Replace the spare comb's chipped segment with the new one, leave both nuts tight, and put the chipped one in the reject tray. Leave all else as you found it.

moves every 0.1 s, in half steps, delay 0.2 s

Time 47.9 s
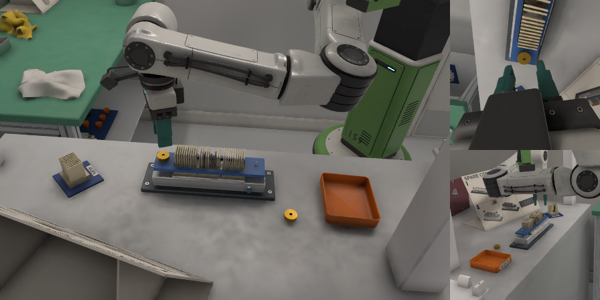C539 R470618402500600500530500405037e552569392

R500540500500476500500e503524503
R500528500498482501500
R501514502498490501500
hold
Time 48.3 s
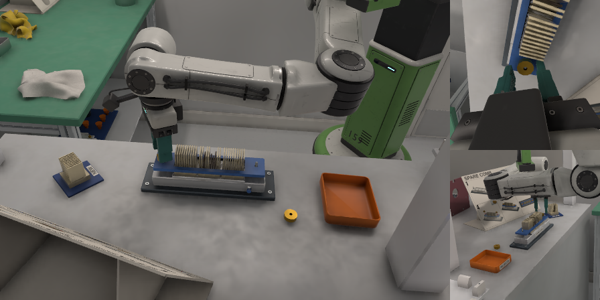C539 R470628402501600500543500410037e552574393

hold
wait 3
R499498498
hold
R500498500
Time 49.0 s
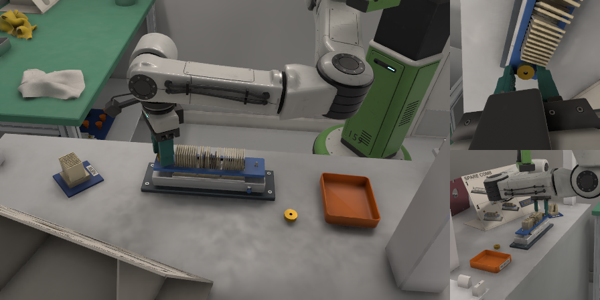C539 R470629402500600500545500411037e552574393

hold
hold
R500500500500500500463
hold
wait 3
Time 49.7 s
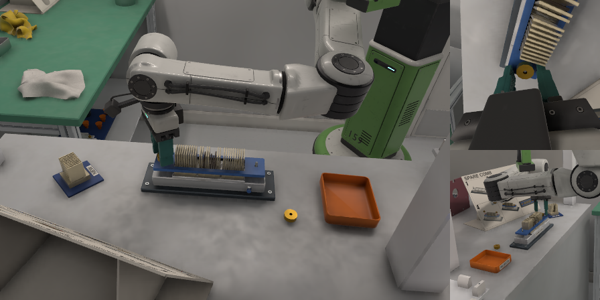C539 R470629402500600500545500411031e552574393

hold
R500498500500492500500
R500498500500454500500
R500498500500414500500
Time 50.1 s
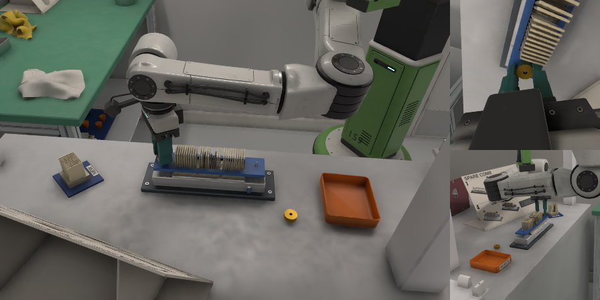C539 R470629402500600500547500412026e552574393

R500498500500394500500e501508502
R500498500500390500500
R500498500500388500500
R500498500500388500500
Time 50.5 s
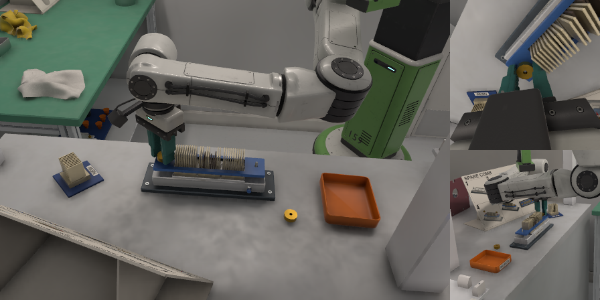C539 R470629402500600500588500453026e552576393

R500498500500388500500e500514503
R500498500500388500500
R500498500500388500500
R500500500500388500500
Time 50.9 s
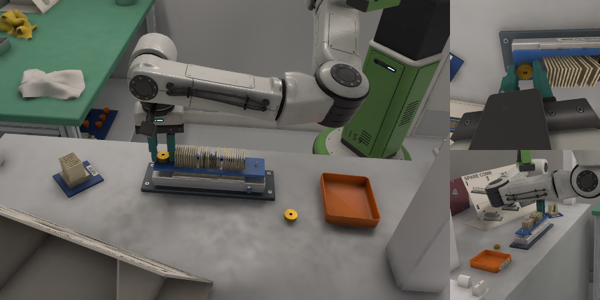C539 R470629402500600500595500531026e552580394

R498500501500388500500e500500500
R498500501500388500500e497486497
R500500500500390500500
R500500500500390500500e500510503
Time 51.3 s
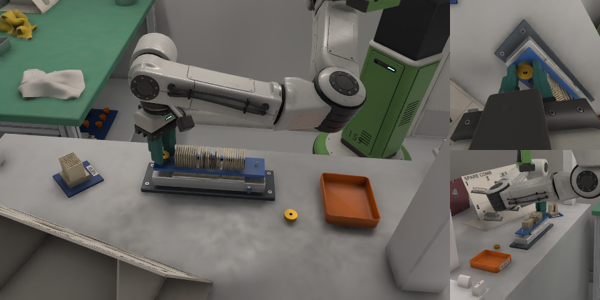C539 R470629402500600500534500594025e552581394

R500500500500388500500e503492497
R500500500500388500500
R500500500500388500500e498504501
R500500500500388500500e498504501
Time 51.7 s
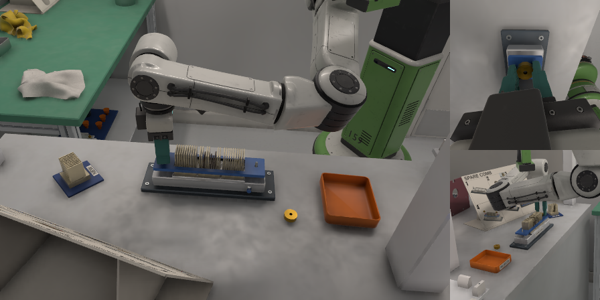C539 R470629402500600500465500594025e552582394

R500500500500388500500e500490497
R500500500500388500500
R500500500500388500500e497508503
R500500500500388500500e497498500
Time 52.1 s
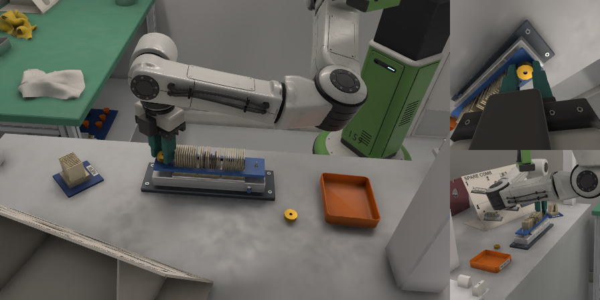C539 R470629402500600500408500540025e552582394

R500500500500388500500e496490498
R500500500500388500500
R500500500500388500500e498514504
R500500500500396500500
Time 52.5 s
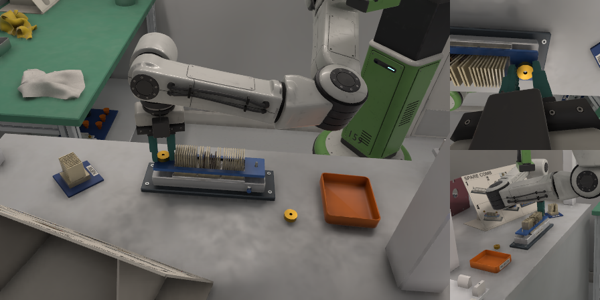C539 R470629402500600500412500452025e552582394

R500500500500434500500
R500500500500474500500
hold
hold
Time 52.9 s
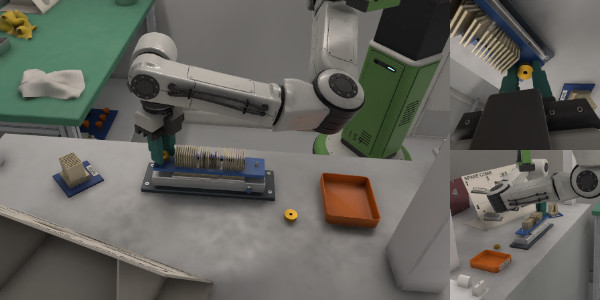C539 R470629402500600500446500416025e551585395

R500500500500500500510
R500500500500500500507
hold
hold
R500496500
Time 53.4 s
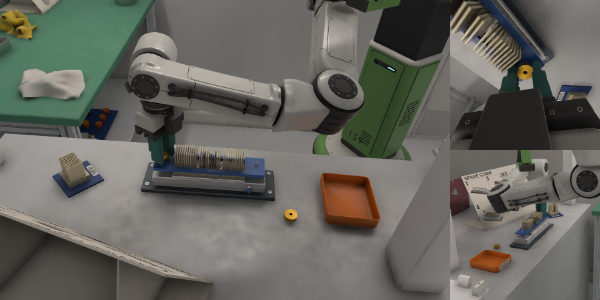C539 R470629402500600500446500416035e551585395

R500482500e499484496
R500464500e499462490
R500460500e500448487
R500468500500508500500
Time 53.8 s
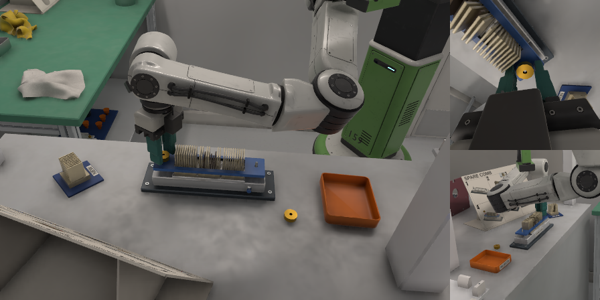C539 R470626402500600500446500416032e551581394

R500482500502548499500
R501492502502592499500e500484497
R500498500500616500500e505482496
R500500500500622500500
